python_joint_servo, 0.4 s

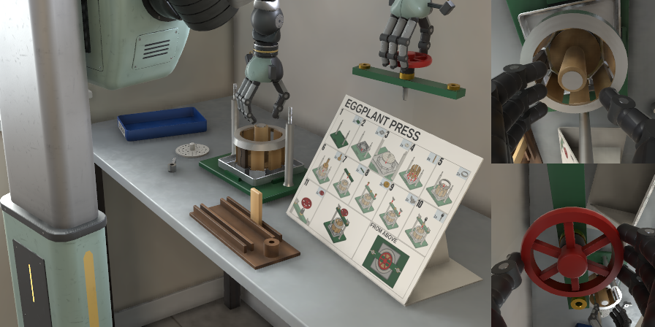R joints 129 38 -134 88 -73 30 -46, 584 -324 362, 0 0 -100, -100 0 0, 93, tips 0 -57 145, 23 48 146, 0 54 147, -23 50 147. L joints 100 9 -117 93 -65 10 -30, 498 23 169, -4 2 -100, 91 -40 -4, 50, tips 0 35 145, 23 -33 147, 0 -33 146, -23 -33 146. Torso joints 842. Base. Camera -766 -1180 780, 65 65 -39, 71 -71 0
right.servo_j([2.247, 0.659, -2.334, 1.544, -1.273, 0.524, -0.807])
right.gripper.move(0.093)
right.move_thumb(0.000, -0.057, 0.145)
right.move_index(0.023, 0.048, 0.146)
right.move_middle(0.000, 0.054, 0.147)
right.move_ring(-0.023, 0.050, 0.147)
left.servo_j([1.738, 0.159, -2.050, 1.627, -1.128, 0.174, -0.528])
left.gripper.move(0.050)
left.move_thumb(0.000, 0.035, 0.145)
left.move_index(0.023, -0.033, 0.147)
left.move_middle(0.000, -0.033, 0.146)
left.move_ring(-0.023, -0.033, 0.146)
torso.move(0.842)
base.move(0.000, 0.000, 0.000)

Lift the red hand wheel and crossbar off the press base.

right.servo_j([2.256, 0.661, -2.330, 1.554, -1.280, 0.525, -0.802])
right.gripper.move(0.078)
right.move_thumb(0.000, -0.020, 0.142)
right.move_index(0.023, 0.028, 0.145)
right.move_middle(0.000, 0.032, 0.146)
right.move_ring(-0.023, 0.030, 0.146)
left.servo_j([1.738, 0.163, -2.050, 1.633, -1.127, 0.171, -0.527])
left.gripper.move(0.051)
left.move_index(0.023, -0.034, 0.146)
left.move_ring(-0.023, -0.033, 0.147)
